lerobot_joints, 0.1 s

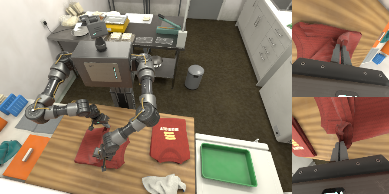R joints 80 11 -97 123 -70 -20 20, 360 4 151, 2 31 -95, -5 -95 -31, 2. L joints 89 12 -112 77 -42 15 -22, 578 2 148, -3 -47 -88, -5 -88 47, 7. Torso joints 900. Base. Camera 830 348 1143, -60 -7 -79, -7 100 -3
{"right_j1.pos": 80.4, "right_j2.pos": 11.0, "right_j3.pos": -97.3, "right_j4.pos": 122.8, "right_j5.pos": -70.1, "right_j6.pos": -20.0, "right_j7.pos": 20.0, "right_grip.pos": 2, "left_j1.pos": 89.0, "left_j2.pos": 11.8, "left_j3.pos": -112.2, "left_j4.pos": 77.5, "left_j5.pos": -42.3, "left_j6.pos": 15.5, "left_j7.pos": -22.0, "left_grip.pos": 6, "t1.pos": 899.9, "forward.pos": 0.0, "left.pos": 0.0, "turn_left.pos": 0.0}

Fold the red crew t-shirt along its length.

{"right_j1.pos": 80.4, "right_j2.pos": 13.1, "right_j3.pos": -97.5, "right_j4.pos": 125.1, "right_j5.pos": -70.4, "right_j6.pos": -21.1, "right_j7.pos": 22.7, "right_grip.pos": 4, "left_j1.pos": 88.8, "left_j2.pos": 8.2, "left_j3.pos": -112.3, "left_j4.pos": 74.1, "left_j5.pos": -42.4, "left_j6.pos": 17.3, "left_j7.pos": -23.4, "left_grip.pos": 5, "t1.pos": 900.0, "forward.pos": 0.0, "left.pos": 0.0, "turn_left.pos": 1.9}
